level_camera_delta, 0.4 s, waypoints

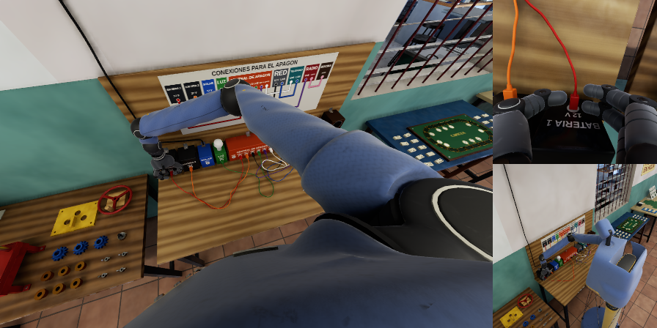R -443 829 514, -4 100 1, -94 -3 -34, 24, tips 0 -24 159, 15 23 160, -15 23 160. Base. Head -20 54. Camera 878, 0 81 58, 100 0 0

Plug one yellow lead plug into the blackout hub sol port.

R576469474500468498500t500500500i500500500m500500500 B500500500
